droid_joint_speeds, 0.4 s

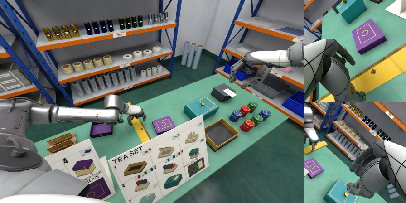R joints 73 75 -57 123 96 -49 7, 602 -157 415, 9 15 -99, 49 85 17, 25, tips 15 30 134, 26 72 135, 6 71 135, -10 44 72. L joints 30 67 -64 117 41 -35 25, 538 263 51, 0 0 -100, -73 69 0, 45, tips 12 -9 133, 16 -93 135, 6 -47 80, -11 -43 71. Torso joints 809. Base. Head 19 46. Camera 132 27 709, 66 23 -72, 33 -95 0

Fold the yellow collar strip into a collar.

[0.00, 0.00, 0.00, 0.00, -0.01, 0.00, 0.00, 0.93, 0.002, 0.017, -0.005, -0.001, -0.012, -0.002, 0.000, -0.013, -0.003, 0.000, 0.000, -0.002, 0.00, -0.02, 0.00, -0.03, 0.03, -0.01, -0.03, 0.56, 0.000, 0.000, 0.000, 0.000, 0.000, 0.000, 0.000, 0.000, 0.000, 0.000, 0.000, 0.000, 0.003, 0.000, 0.000, 0.000, 0.00, 0.00]
